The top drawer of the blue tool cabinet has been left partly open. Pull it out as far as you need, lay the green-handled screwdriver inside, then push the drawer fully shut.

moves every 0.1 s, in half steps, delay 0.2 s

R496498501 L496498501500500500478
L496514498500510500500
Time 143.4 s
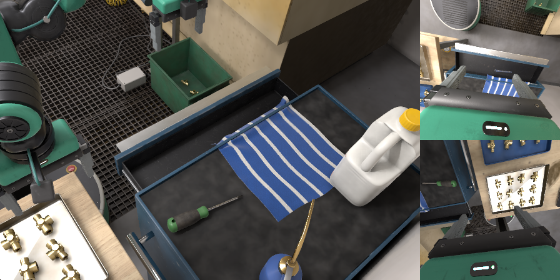C554 R449641321500600500421500439110e363612297 L494648428500600500579500561110e466609515

L495540494500528500500
L494566489500544500500
L492582486500554500500
L489588486500558500500
L489590486499560498500
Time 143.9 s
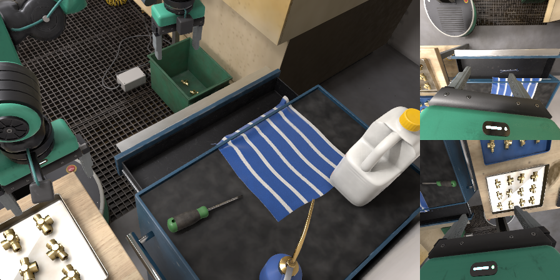C554 R449641321500600500421500439110e363612297 L494661426500600500593500536088e472620515

L489590486499560498500
L490590487502560499500
L492592486502560499500
L492592486500560500500
L492590489500560500500
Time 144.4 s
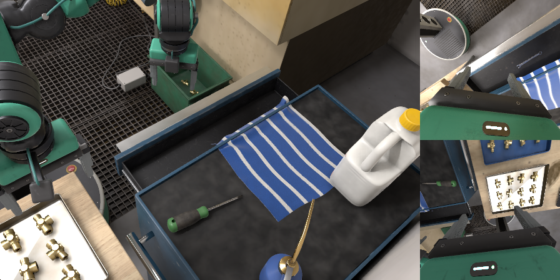C554 R449641321500600500421500439110e362612297 L492687422500600500598500479088e478632514

L493590490500560500500
L494590492499560498500
L494592492499560498500
L496582495500548500500
L497568500500526500500
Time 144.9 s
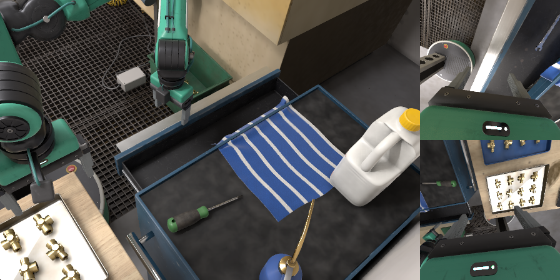C554 R449641321500600500421500439110e362612297 L491710419500600500575500434088e482638511

L498552501499510498500
L497536500499504498460
L496520501500500500460
L498506501500500500464
L498498501
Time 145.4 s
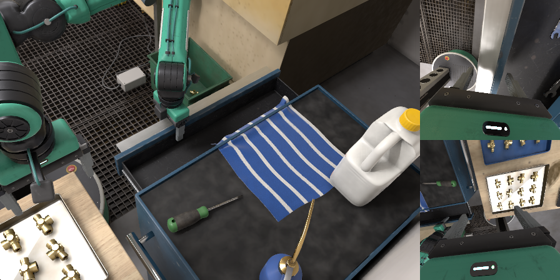C554 R449641321500600500421500439110e362612297 L490725419500600500561500421065e485644508

hold
hold
hold
L490498513
L478498527
L464498545
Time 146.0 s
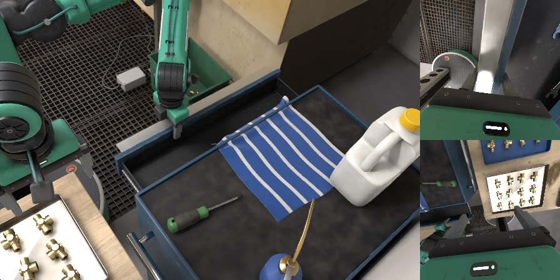C554 R449641321500600500421500439110e363612297 L490726419500600500561500421054e485644508

L458498551
L462498546
L472498533
L486498518
R499500498 L493498508
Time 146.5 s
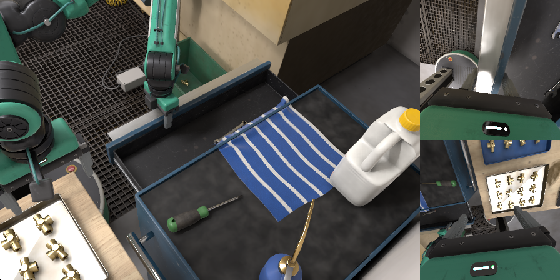C554 R449640321500600500421500439110e363612297 L482726429500600499561499421054e479629512

hold
hold
L497498502503500500524
hold
hold
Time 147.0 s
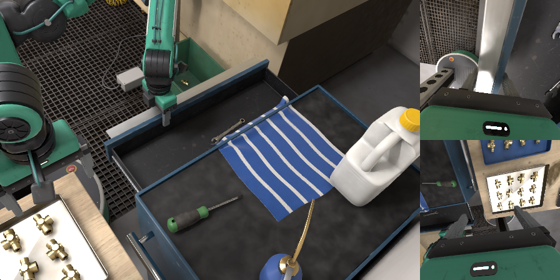C554 R449641321500600500421500439110e363612297 L481726430500600499561499421057e478626512

hold
L498494501
L498476501
L497450500
L498422494
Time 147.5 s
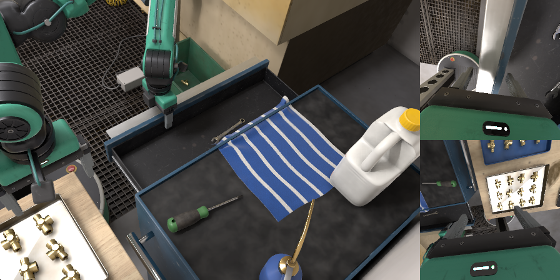C554 R449641321500600500421500439110e363612297 L481725430500600500561500421078e478626512

L499404486
L505402466500504500500
L510412450
L510440450500504500500
L509468458
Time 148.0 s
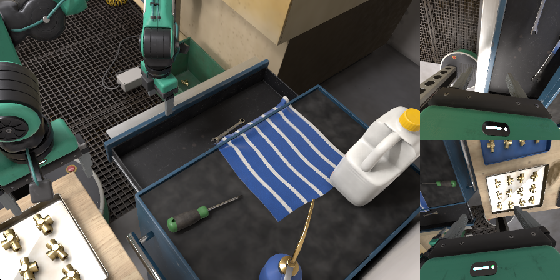C554 R449641321500600500421500439110e363612297 L483703425501600500560500420078e474621514

L506480465
L505482466498502501500
L506482468
L508484464e548690431
L512488453500502500500
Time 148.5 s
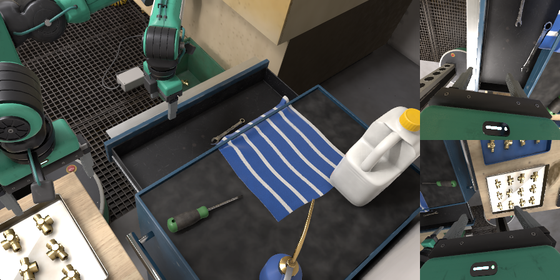C554 R449641321500600500421500439110e363612297 L486695414500600500558500419078e485640508

L513488438e541630384
L513488428502504499500e538562394
L517490415502504499500e537516400
L520492403500504497500e535498396
L523496398499506498500e529496398
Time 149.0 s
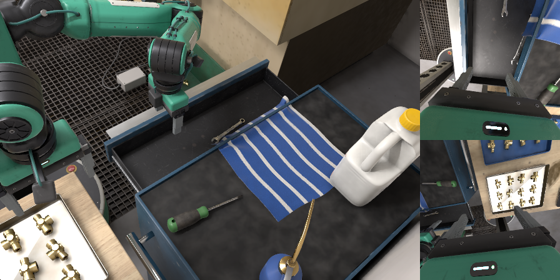C554 R450641321500600500421500439110e363612297 L490692399500600500556500417078e496675485

L525498394e523488398
L525498394500504500500e521476407
L524498392499506498500e517462412
L524498392e513452413
L525498394497504500500e507450412
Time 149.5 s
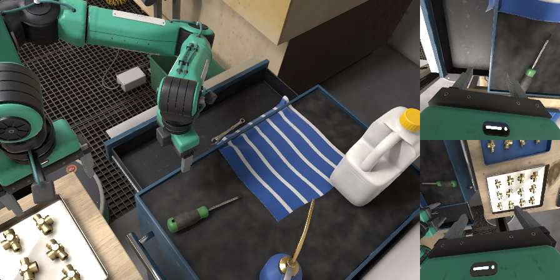C554 R450641321500600500421500439110e363612298 L497691370499600501553501415078e504672458

L525500396497506500500e502446416
L524504405e497452420
L516508428497502500500
L510512453497502500500
L504510479
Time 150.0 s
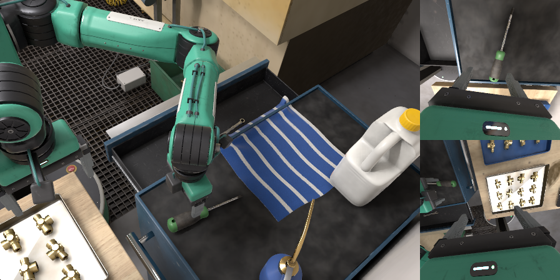C554 R449641321500600500421500439110e363612298 L504692343500600501549501413078e505659435

hold
hold
hold
hold
hold
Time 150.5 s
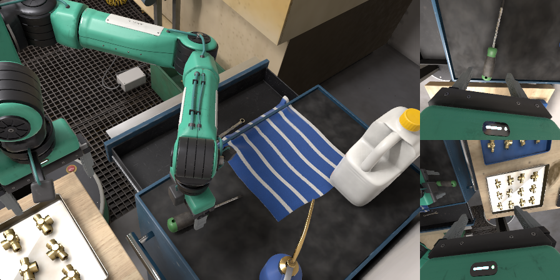C554 R449641321500600500421500439110e363612298 L506694339500600500549500413078e504659430

hold
L496496501
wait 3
L496518501500502500500
L494538502
L494554505500504500500
L495556504
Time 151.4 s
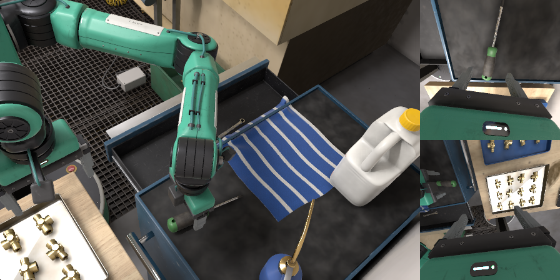C554 R449641321500600500421500439110e363612298 L505696339500600500548500412078e504661430

L495548504502502499500
L497532502
L496516501
hold
hold
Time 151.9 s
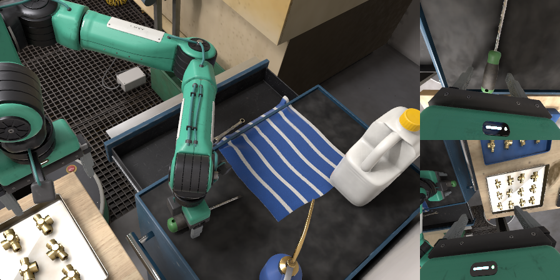C554 R449641321500600500421500439110e363612298 L505709340500600501546501411078e504666432

L498496501500500500460
L498496501500500500460
L497496500499500498460
L496496501499500498465
hold
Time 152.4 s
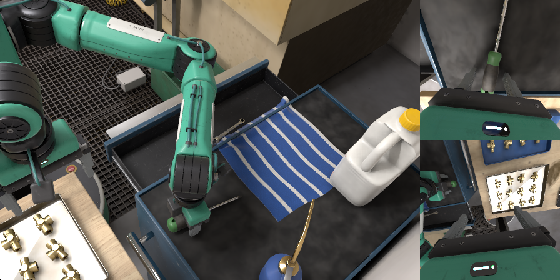C554 R449641321500600500421500439110e363612298 L505709340500600501546501411053e504666432

hold
L497498500
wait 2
L497476500
L496454505
L488436527500498500500e505470514
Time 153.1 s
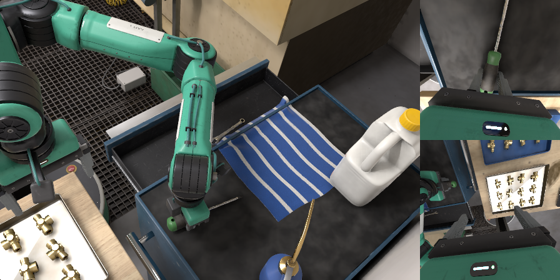C554 R449641321500600500421500439110e363612298 L505709340501600500546500411033e504666432

L477436550500496500500
L469454576500494500500
L464478592501492502500
L463492600501492502500
L461498602501494502500
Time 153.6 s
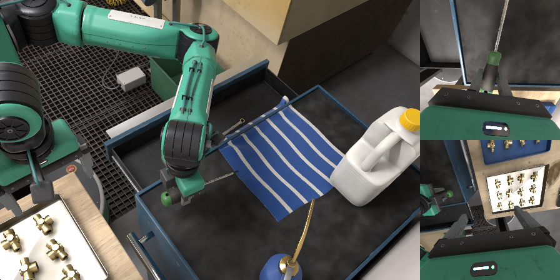C554 R449641321500600500421500439110e363612297 L500695352501600499549499413033e506660440

L458500601502494499500
L458500601502492499500
L460498600501492502500
L460502600501492502500e477482600
L462518596501492502500
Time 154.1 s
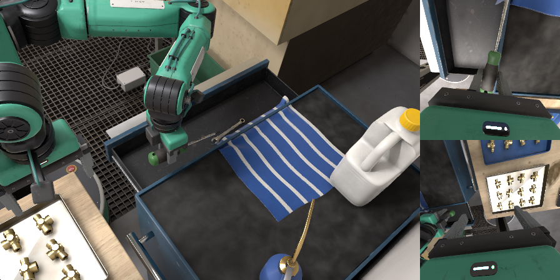C554 R449641321500600500421500439110e363612297 L490695379501600499555499417033e504660466

L464536589503494500500
L472562569503494500500
L480584547500492500500
L489598526
L496600511
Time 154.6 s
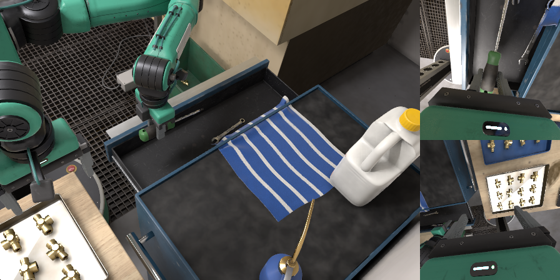C554 R449641321500600500421500439110e363612297 L481708402500600500561500421033e495657493

L497592502
L497578502
L497554502
L498534501
L497522500
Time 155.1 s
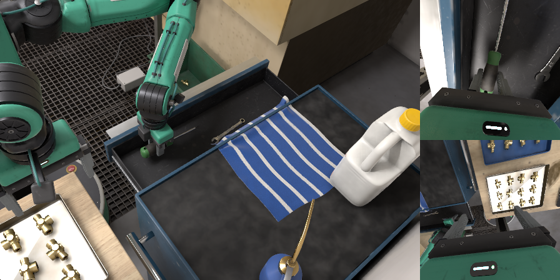C554 R450641321500600500421500439110e363612297 L480731403500600500561500421033e494660494

L497516500
L497508500
hold
hold
L497500500500500500519
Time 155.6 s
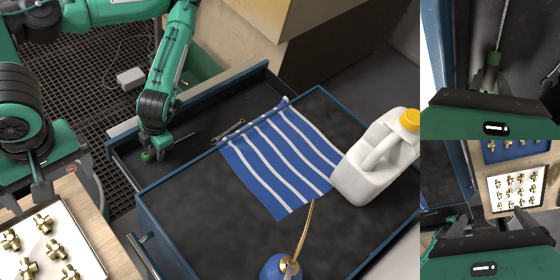C554 R449641321500600500421500439110e363612297 L480736403500600500562500421033e495662493

hold
hold
hold
L497484502
L497462502
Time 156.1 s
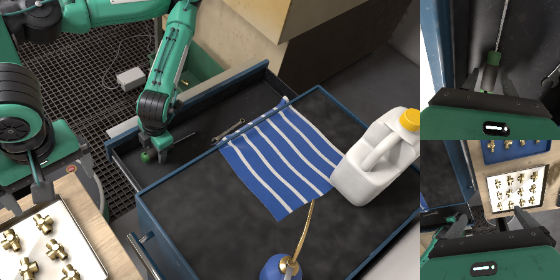C554 R449641321500600500421500439110e363612297 L480736403500600500561500421052e495662493

L498434501
L497408502
L497402522
L500416553
L501442584
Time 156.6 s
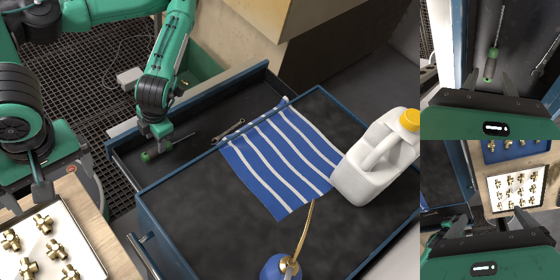C554 R449641321500600500421500439110e363612297 L480718405500600500562500421052e493657497

L501472604
L502490613e407450602
L502498613e396454598
L502498613e387456587
L501500614
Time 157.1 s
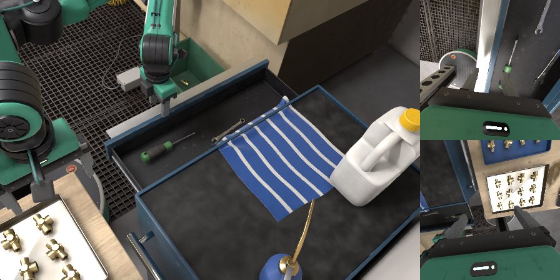C554 R449641321500600500421500439110e363612297 L481710429500600500562500421052e476646518

L501514604
L502540586
L502558556
L500560527e498498501
L498542507
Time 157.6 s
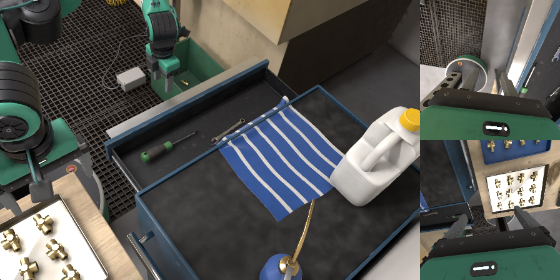C554 R449641321500600500421500439110e363612297 L482716456500600500562500421052e448634537

L497516500
hold
hold
L498498501
L500498500
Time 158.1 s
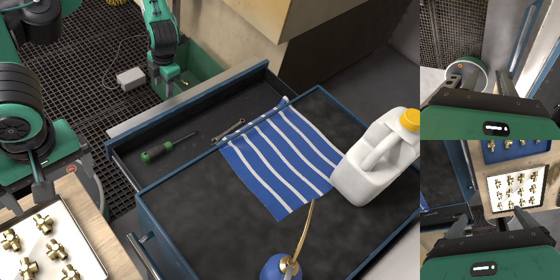C554 R449641321500600500421500439110e363612297 L482724457500600500562500421052e448634537

L506498488
L515498476
L525498466
L530498460
L538498447
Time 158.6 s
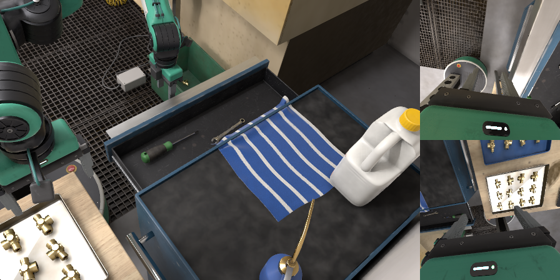C554 R449641321500600500421500439110e363612297 L485724454500600500562500421052e451635535

L551498432e578540454
L558498424e581544445
L559498421e578542441
L559498421
L557496422
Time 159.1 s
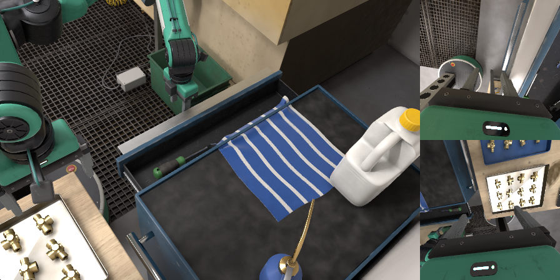C554 R449641321500600500421500439110e363612298 L498724438500600500561500421051e469643525

L552496429
L548496437
L537496450
L527496462
L516496475
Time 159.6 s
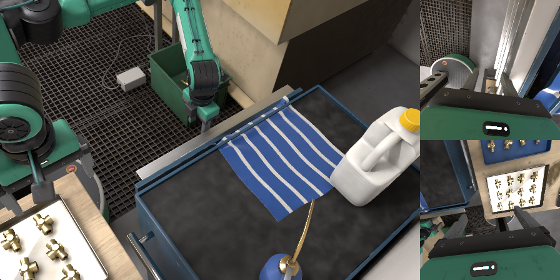C554 R449641321500600500421500439110e363612297 L512724420500600500562501421051e485651509

L511496482
L510496483
L509496486
L504498492
hold
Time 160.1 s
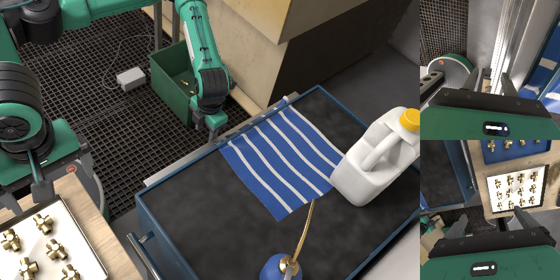C554 R449641321500600500421500439110e362612297 L517724413500600500562500421052e490654501

hold
hold
hold
hold
L487494512
L474488529
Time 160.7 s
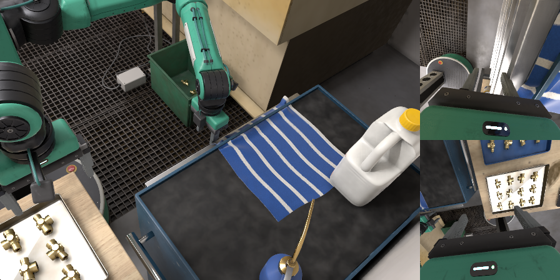C554 R449641321500600500421500439110e362612297 L517724413500600500562500421052e491654501

L464476545
L457464552500500500540
L455448554500500500540
L459436548500500500540
L466432541500500500531e463490540
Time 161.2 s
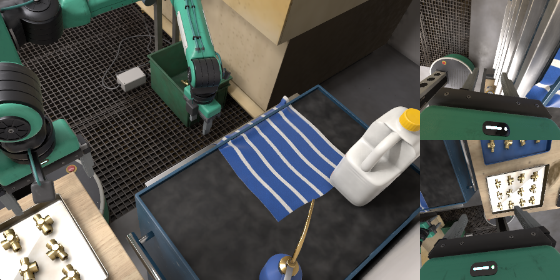C554 R449641321500600500421500439110e362612297 L511719422501600500562500421057e484650510

L472434533
L479448526
L485464516
L490482507
L496494501
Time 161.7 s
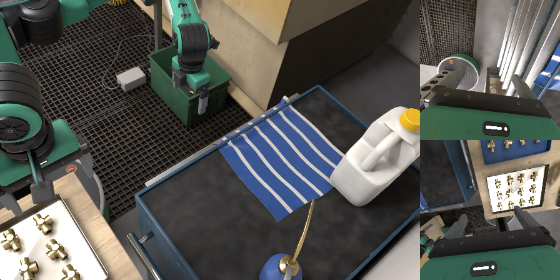C554 R449641321500600500421500439110e363612297 L502703432501600500562499421110e474647521

hold
hold
hold
hold
hold
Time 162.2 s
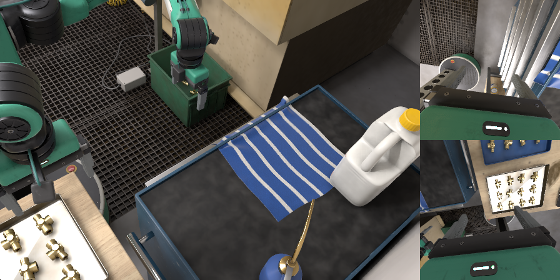C554 R449641321500600500421500439110e363612297 L502701433501600500562500421110e473646521

hold
hold
hold
hold
hold
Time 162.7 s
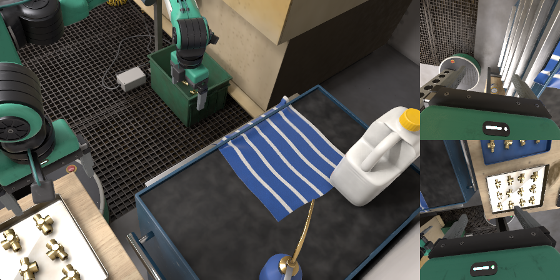C554 R449641321500600500421500439110e363612297 L502701433500600500562500421110e473646521

hold
hold
hold
hold
hold
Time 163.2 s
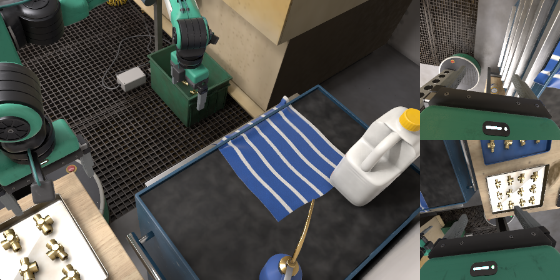C554 R449641321500600500421500439110e363612297 L502701433500600500562500421110e473646521

done
